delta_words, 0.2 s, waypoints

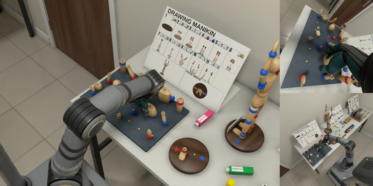R 11 986 765, 8 96 -27, -27 28 92, 33, tips 12 17 104, 20 62 105, 6 62 105. Base. Camera 1885, -1 76 65, 100 1 0

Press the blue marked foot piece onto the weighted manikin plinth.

R left 50 down 1 away 39 ccw 5 open 1t500500500i500500500m500500500 B500500500
